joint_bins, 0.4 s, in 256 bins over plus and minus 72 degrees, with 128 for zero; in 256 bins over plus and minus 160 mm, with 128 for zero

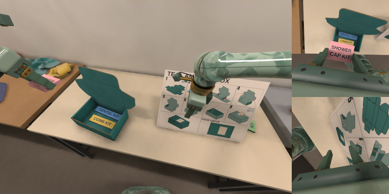R joints 111 45 -109 120 120 -91 32, 422 -177 955, 0 1 -100, 93 -37 0, 53. L joints 127 78 -94 125 135 -108 61, 417 328 1111, 29 -12 -95, -38 -92 0, 74. Torso joints 302. Base. Head 0 49. Camera 159 3 1335, 66 0 -75, 0 -100 0

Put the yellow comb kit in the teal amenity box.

123 174 127 144 115 131 105 153 100 120 120 135 83 162 129 148 128 128 128 128 128 128
